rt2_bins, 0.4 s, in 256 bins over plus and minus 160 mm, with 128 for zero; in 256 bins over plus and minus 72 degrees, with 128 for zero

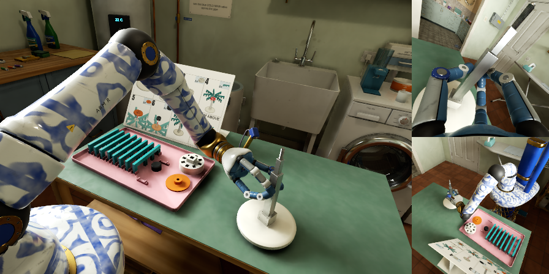R 523 -153 143, -10 -100 0, -100 10 2, 11, tips 0 -23 146, 1 7 145, -8 7 142. Camera 128 -316 514, 61 60 -53, 73 -68 8

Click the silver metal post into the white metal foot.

0 128 128 128 128 128 128 218 128 128 128 128 128 128 128 128 128
